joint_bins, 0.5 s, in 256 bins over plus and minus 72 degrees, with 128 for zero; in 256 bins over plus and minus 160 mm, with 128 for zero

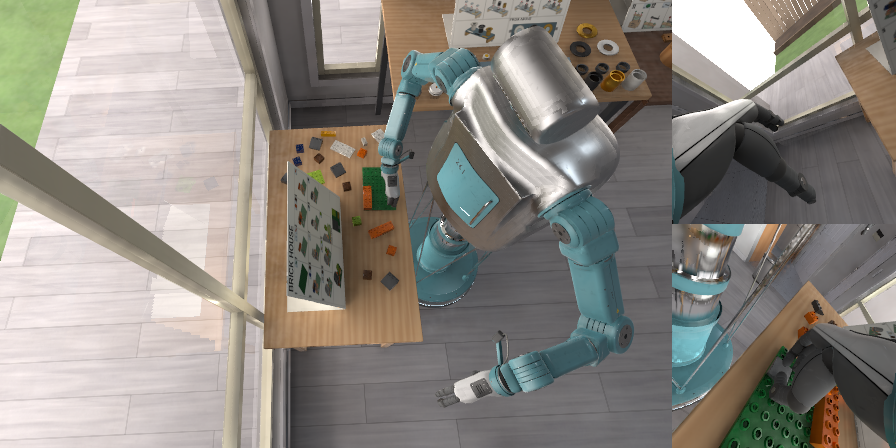R joints -18 49 -36 109 51 -29 -43, 192 -205 7, 1 0 -100, 41 91 0, 5, tips 17 33 106, 18 61 107, 7 44 74. L joints -7 51 22 120 51 -78 10, 399 440 282, 0 0 -100, -100 0 0, 96, tips 15 12 123, 21 -106 124, 4 -106 125. Torso joints 402. Base. Camera 648 279 1332, -15 -34 -93, -89 45 -2

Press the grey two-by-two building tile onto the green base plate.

125 129 133 137 122 122 137 39 128 125 127 128 131 128 128 128 128 128 128 128 128 128 128 128 255 128 128 128 128 128 128 128 128 128 128 128 128 128
